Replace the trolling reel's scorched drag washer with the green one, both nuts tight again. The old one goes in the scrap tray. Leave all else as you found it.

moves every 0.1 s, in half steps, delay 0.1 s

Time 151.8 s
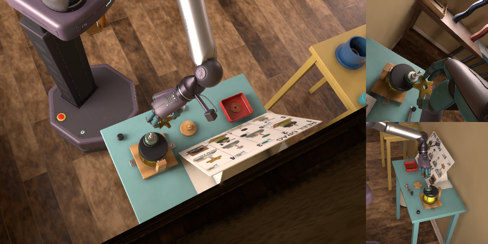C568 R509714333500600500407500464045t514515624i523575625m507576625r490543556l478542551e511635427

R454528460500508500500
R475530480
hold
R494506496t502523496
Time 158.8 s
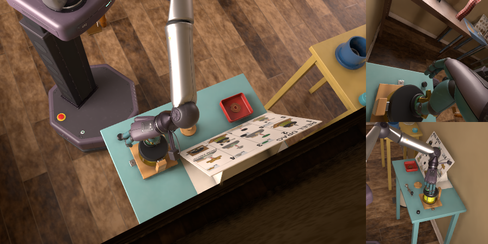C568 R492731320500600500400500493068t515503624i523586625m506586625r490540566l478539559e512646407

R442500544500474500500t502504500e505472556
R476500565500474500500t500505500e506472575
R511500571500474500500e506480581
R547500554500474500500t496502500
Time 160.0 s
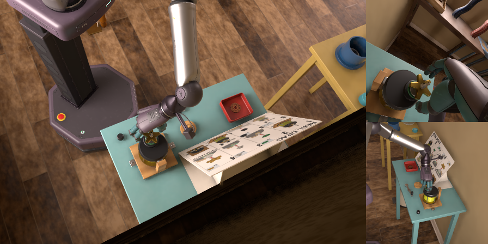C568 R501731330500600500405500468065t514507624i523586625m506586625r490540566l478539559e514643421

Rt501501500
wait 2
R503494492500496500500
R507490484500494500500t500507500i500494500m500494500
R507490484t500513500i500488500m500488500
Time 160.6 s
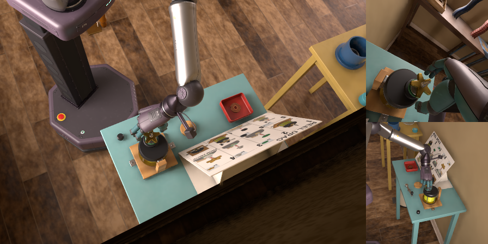C568 R502730329500600500406500467062t515508624i523585625m506585626r490540566l478539559e514642421

Ri500488500m500488500
Rt501500500i501500500m500500499
Rt501507500i500501500m500498499r500500499l500501499
Rt502516498i500496499m499494498r500500497l501500497
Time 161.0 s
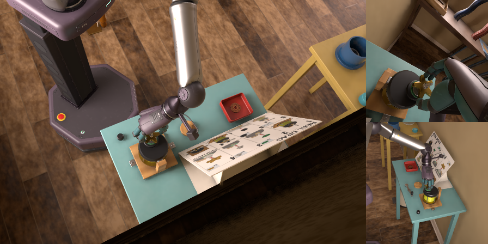C568 R502729328500600500406500465050t515514624i524579625m507580625r490540566l478539559e513642420

Rt502521496i499491499m499491498l501501497
Rr500500497
Rt502522495i499489498m500487497r500500497l501501498
Rl500500498
Rt502522496r500500497l500500498
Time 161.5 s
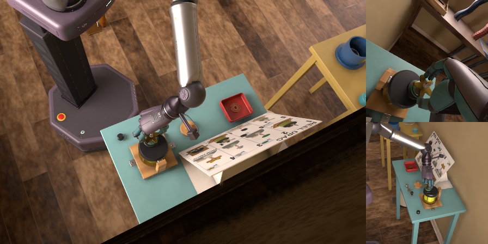C568 R502729328500600500406500465045t515516624i522576625m507577625r490540561l479540555e513642420

Ri500490499m499489498r500500497l500500498
hold
R497498499500508500500t502527494i500489499m498488497r500501497l500501498
R497498497499546498500t504540487i500482496m498481494
R497498497499590498500t504542485i499481495m498480493
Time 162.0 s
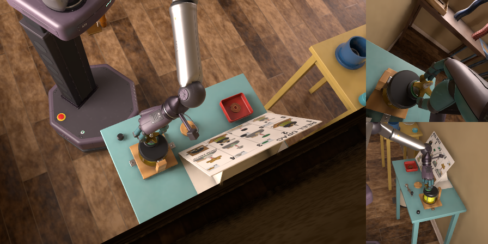C568 R502729328500600500405500468045t515516624i522576625m507577625r490541558l479540553e513643419

R496498495500624500500t504544485i499479495m498478493r499501499l500501499
R496498495500642500500t505543484e477542365
R494498496502648499500
R494498496502644499500r500501499
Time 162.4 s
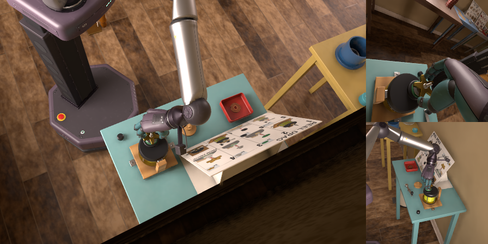C568 R503730327500600499405500531044t513517624i522575625m507577625r490542557l478542551e511649401

R495498498504606499500
hold
hold
Rt512541486i500482496r500501500
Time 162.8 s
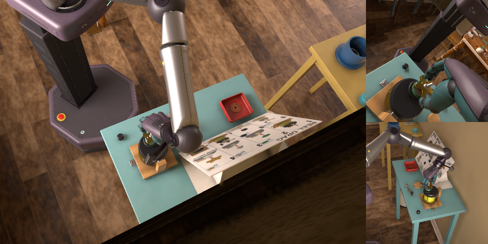C568 R502730327499600500434500575043t508518624i522574625m508578626r490542556l478542551e506650389

Rt513539487i500484496m497478493
Rt513537489i500485497m497480494
Rt513535490i500486497m497481494
Rt513534490i500487497
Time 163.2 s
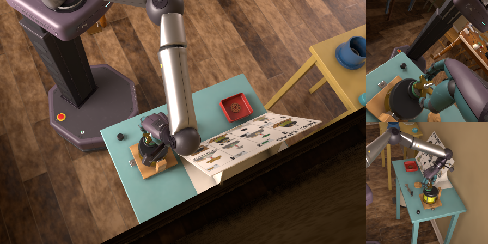C568 R502730327500600500435500576044t510517624i523574625m508578626r490543556l478542551e506650389

Rt512533490
R499498503
R499498503500504500500t511537488i499484496m497479493
Rt512542485i499482496m497477492
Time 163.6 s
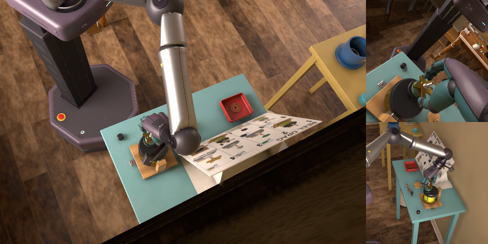C568 R502729327500600500435500576044t512517624i523574625m508577626r490543556l478542551e506650389

Rt512544484i499481496m497476492
hold
Ri499481495
R496498501t511543484
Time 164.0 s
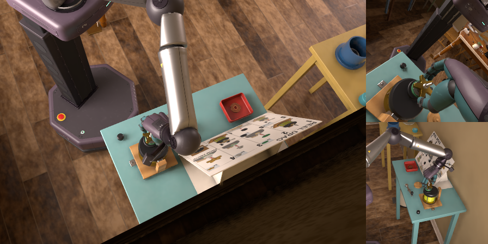C568 R502729327500600500435500576044t513517624i523574625m508577626r490543556l478542551e506650389

R496498501500502500500t506523495i500490498m498488497
R496498501500498500500t500501500i500500501m500500501
Rt500498500i500502500m500502500
R498498501t500497500i500504500m500504500
R498498501t501490499i500510499m499510499r500499502l500499501
Rt502490499i501513499m498512499r500500504l500500503
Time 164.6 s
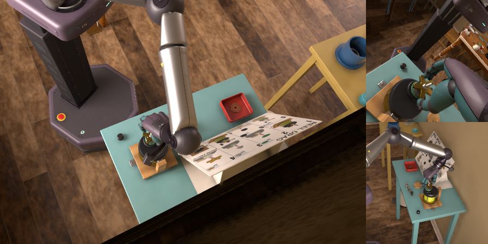C568 R502729327500600500435499576054t513512624i523579625m508582626r490543557l478542551e506649389

Rt502494500i501507500m498507499r500499504l500499504
Rt501500501m499499500r500499503l501497504
Rr500497504l501498504
R498482501r500498504l501499504
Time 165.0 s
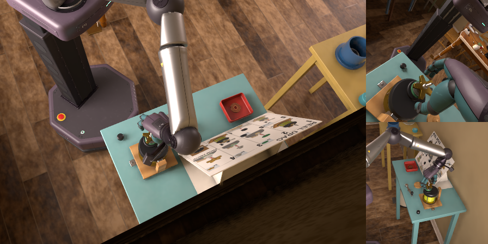C568 R502729327500600500435500576065t514506625i524586625m506587625r490541561l479539556e506649389

R498452501
R507424512499498498500t501510500i500488500m500489500r500500503l500500502
R521410532m500488500e506450543
R541432559500496500500t500510500i500489500m500489500e515462561
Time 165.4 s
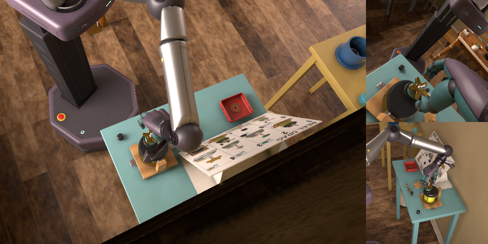C568 R503720329500600500434500575049t515514625i524577626m507578626r490540566l478539559e506644392

R557476585500494500500t500503500e525482578
R569526598501494502500t500503500
R573560602500492500500t500499500
R573580602500494500500t500509498i499495499m500495498r500500499l501500499
